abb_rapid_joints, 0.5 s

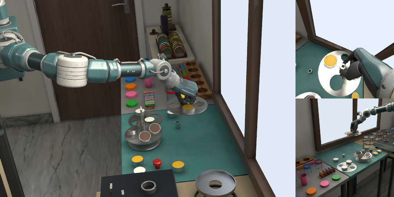R joints 91 61 -106 73 86 -35 41, 677 -374 1017, 9 29 -95, 95 -30 0, 8, tips 16 30 124, 15 61 125, 6 45 63, -10 43 57, -22 41 51. Torso joints 784. Base. Camera 125 -1631 1745, 26 85 -46, 94 -34 -9
MoveAbsJ [90.8,60.6,-106.4,73.2,86.3,-35.1,40.9], vmax, fine, tool0;
g_MoveTo 8.3;
Set_thumb [16.0,29.5,124.0];
Set_index [15.5,60.7,125.3];
Set_middle [6.2,44.9,62.7];
Set_ring [-10.3,42.7,56.5];
Set_little [-21.7,41.3,51.3];
Set_torso [784.1];
Set_base [0.0,0.0,0.0];

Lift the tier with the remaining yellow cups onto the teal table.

MoveAbsJ [81.3,56.2,-106.5,65.5,87.9,-25.8,38.4], vmax, fine, tool0;
g_MoveTo 0.0;
Set_thumb [17.8,45.3,119.1];
Set_index [18.1,44.9,119.4];
Set_ring [-10.6,42.2,57.1];
Set_little [-21.0,40.6,52.0];
Set_base [-0.1,0.1,0.0];
